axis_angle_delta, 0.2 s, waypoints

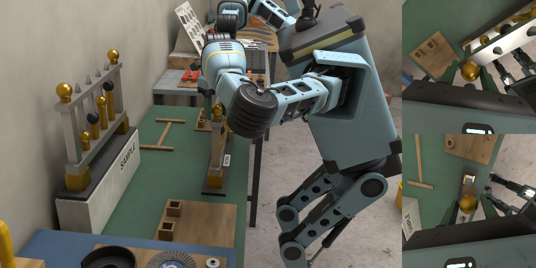R 377 -102 267, 0 0 -100, -88 -47 1, 50. L 376 236 265, 0 -1 -100, -70 -72 1, 50. Base. Camera 264 1311 718, 13 -89 -44, -99 -15 0

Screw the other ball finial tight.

right position: 0.0 0.0 0.0; rotation: 0.00 0.00 1.00 23.0
left rotation: 0.00 0.00 1.00 25.0
